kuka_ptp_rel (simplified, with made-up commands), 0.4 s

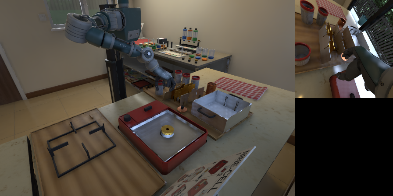R joints 93 70 -120 118 52 -33 39, 477 -211 875, 0 -1 -100, 88 48 0, 59, tips 15 10 124, 24 84 126, 7 84 125, -10 40 66, -22 39 59. Torso joints 713. Base. Camera 831 -929 1277, -47 72 -50, 84 54 -2

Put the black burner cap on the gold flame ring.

PTP_REL {A1 0.26, A2 -5.01, A3 1.10, A4 8.53, A5 2.03, A6 -1.67, A7 -6.74}
GRIP(59.5)
